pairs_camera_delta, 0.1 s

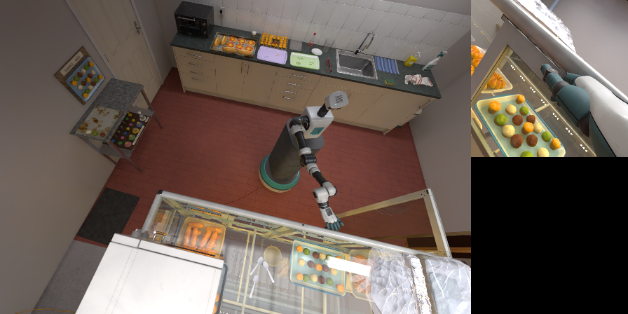R 600 436 1162, 12 81 58, 32 52 -79, 0, tips 65 96 79, 23 80 105, 5 84 111, -13 78 106, -32 68 91. Base. Camera 1612, 6 -44 -89

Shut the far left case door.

position x=+0 y=-1 z=+0 thumb thumb_x=+0 thumb_y=+0 thumb_z=+0 index index_x=+0 index_y=+0 index_z=+0 middle middle_x=+0 middle_y=+0 middle_z=+0 ring ring_x=+0 ring_y=+0 ring_z=+0 little little_x=+0 little_y=+0 little_z=+0 | base forward=+0 left=+0 turn_left=+0.0
